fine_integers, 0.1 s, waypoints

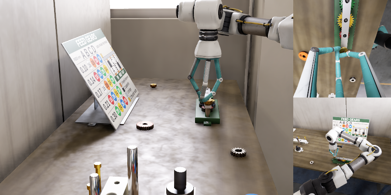R 342 -399 966, 1 0 -100, -31 95 0, 19, tips 0 -11 196, -20 1 185, -6 -16 190. Base. Camera 1200 430 1324, -57 -77 -28, -80 60 -1
34217,-39911,96606,-4976,30953,47,1910,0,-1097,19596,-1951,149,18505,-614,-1620,19044,0,0,0

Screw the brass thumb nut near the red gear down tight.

33972,-39366,96733,-5007,30979,103,3163,0,1653,18509,-2183,-1268,18222,2296,-1326,18060,-86,32,1
